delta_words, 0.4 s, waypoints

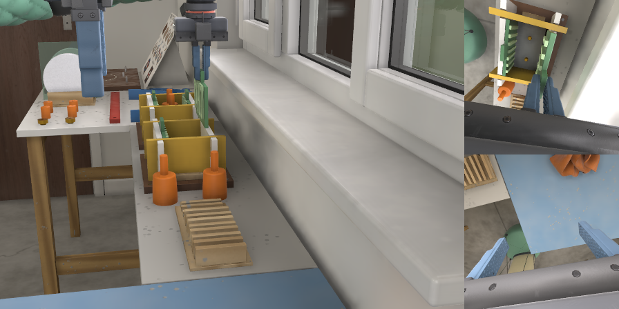R -148 107 615, 0 100 0, 18 0 -98, 110. L -68 217 1251, 0 100 0, 98 0 19, 7. Base. Camera 445, 0 31 95, 100 0 0

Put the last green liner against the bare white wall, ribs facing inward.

R right 0 tipaway 0 L down 51 away 1 tipaway 0 close 7 B500500500
